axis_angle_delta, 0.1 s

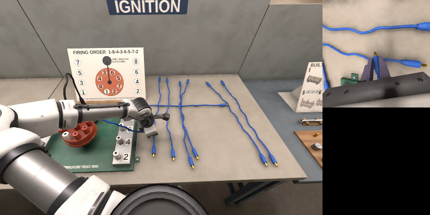R 650 26 29, 19 -17 -97, -95 -29 -14, 15. Base. Head -2 47. Camera 250 -2 633, 68 -2 -73, -3 -100 0

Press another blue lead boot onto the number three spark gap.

position: 0.0 0.0 1.5; gripper: 0.0
